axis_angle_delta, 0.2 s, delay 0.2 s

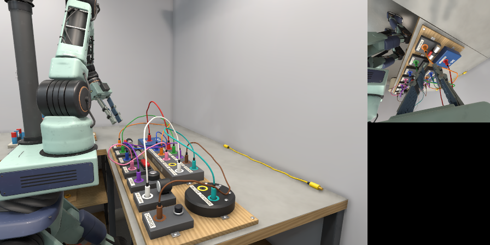R 198 346 150, 41 -40 -82, 73 68 3, 28. Base. Camera 86 -690 309, 40 90 -17, 92 -40 1

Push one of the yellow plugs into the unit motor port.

position: 6.4 -6.9 7.3; rotation: 0.29 -0.40 -0.87 17.4
base: 0.0 0.0 0.0
